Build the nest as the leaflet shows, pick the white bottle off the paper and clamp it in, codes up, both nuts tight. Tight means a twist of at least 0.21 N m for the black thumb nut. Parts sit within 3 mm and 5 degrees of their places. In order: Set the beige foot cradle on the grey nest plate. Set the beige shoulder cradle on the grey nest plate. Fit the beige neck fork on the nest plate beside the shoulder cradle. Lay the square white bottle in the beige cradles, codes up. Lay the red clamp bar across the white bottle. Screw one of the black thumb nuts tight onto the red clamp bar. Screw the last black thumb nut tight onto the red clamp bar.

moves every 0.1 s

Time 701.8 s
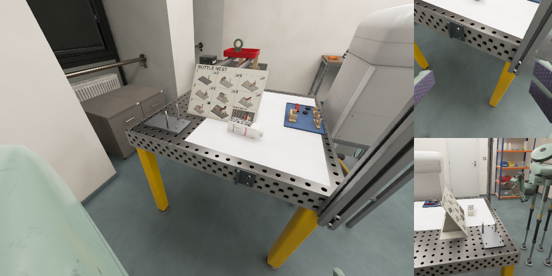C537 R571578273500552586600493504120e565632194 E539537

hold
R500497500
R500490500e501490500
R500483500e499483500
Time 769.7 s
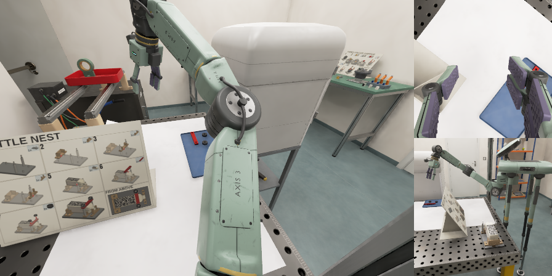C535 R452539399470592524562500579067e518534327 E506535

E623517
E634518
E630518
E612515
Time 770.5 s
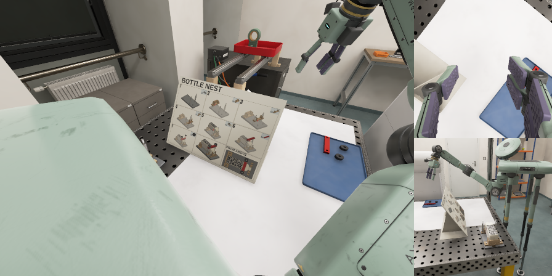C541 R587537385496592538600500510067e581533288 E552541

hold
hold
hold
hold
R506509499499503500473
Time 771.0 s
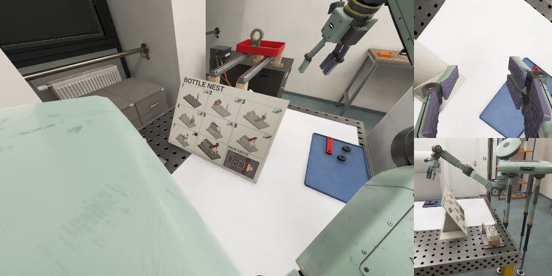C541 R588538385497592538600500509067e582533288 E552541

R514519497497506500500
R524531495496510500500
R530539494495513500500
R533544493495514501500
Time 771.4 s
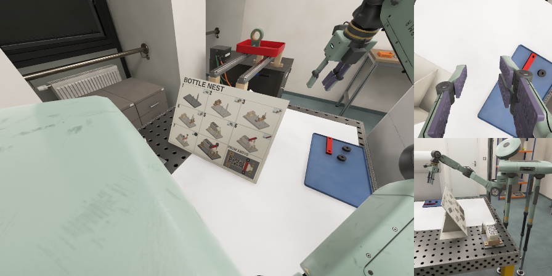C541 R597549383501594533600500496044e586537285 E552541

R534543493495514501500
R537540492494515501500
R539535491493516501500
R540523489493517502500
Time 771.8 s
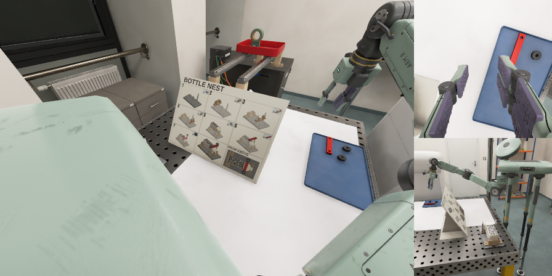C541 R612566380506597524597501474040e590543285 E552541

R538514487494517502500
R536520488495515501500
R532533492495512501500
R525545497497508501500
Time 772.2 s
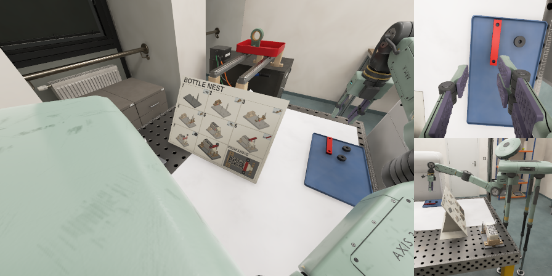C541 R628576375507599515589500454040e589547289 E552541

R518550500498505500500
R514551500499503500500
R513550501500503500500
R510540501500502500500
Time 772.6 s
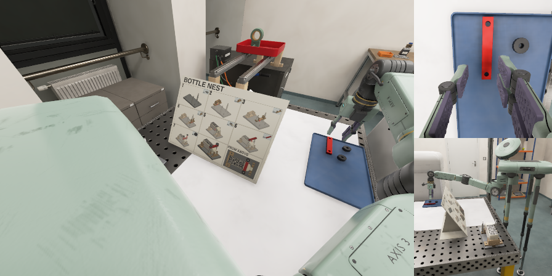C542 R635599375507599512586500448040e593557288 E552541

R507529500
R504515500
hold
hold
hold
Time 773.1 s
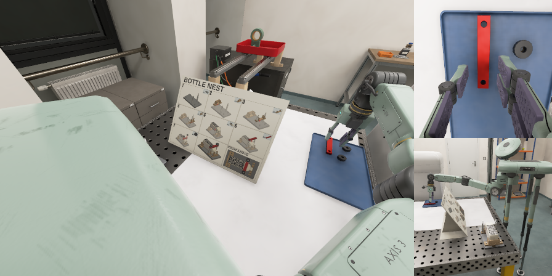C541 R636605375507599512585500448040e595561287 E552541

hold
hold
R499500500
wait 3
R501506501
